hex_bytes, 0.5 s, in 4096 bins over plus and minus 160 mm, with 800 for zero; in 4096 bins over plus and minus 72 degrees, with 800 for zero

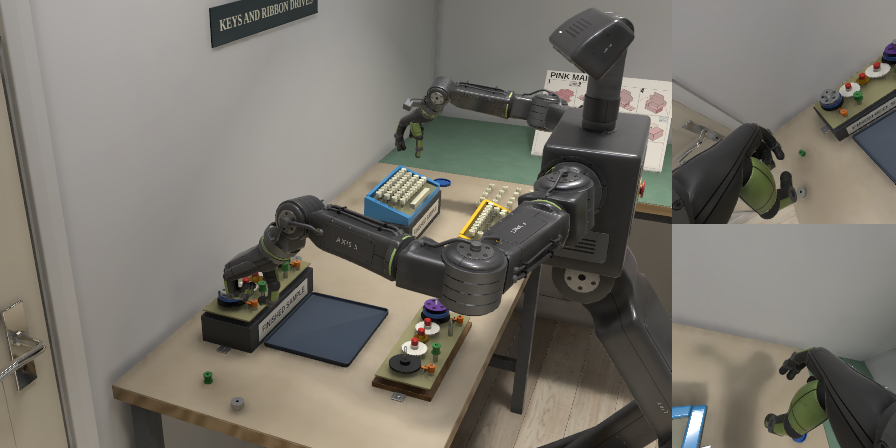R 218 724 2130, 0 100 0, -57 0 82, 59, tips 16 10 125, 24 84 126, 6 84 125, -10 40 66, -21 39 60. L -144 685 1166, 0 100 2, 92 1 -39, 8, tips 17 -30 107, 18 -64 108, 6 -43 74, -10 -40 66, -21 -39 60. Base. Camera 1687, 0 41 91, 100 0 0

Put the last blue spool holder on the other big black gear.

320898B177F97FC89C6308008008008008008008008008008008008008008008008058007FE800800800E8E800800800800800800800800800800800800800800800800800800
